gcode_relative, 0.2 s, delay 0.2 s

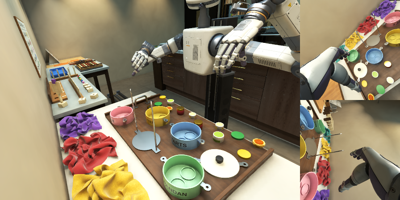R 543 75 266, 74 27 -61, 3 90 43, 96, tips 15 -12 123, 21 106 124, 4 106 125, -13 107 122, -28 104 102. L 333 482 333, 0 0 -100, -100 0 0, 96, tips 15 12 123, 21 -106 124, 4 -106 125, -13 -107 122, -28 -104 102. Base. Camera 768 867 488, -31 -85 -43, -92 38 -10

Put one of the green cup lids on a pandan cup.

T1 G91 G1 X-31.4 Y-10.2 Z-30.3 A-3.7 B11.9 C-1.6 S96.0
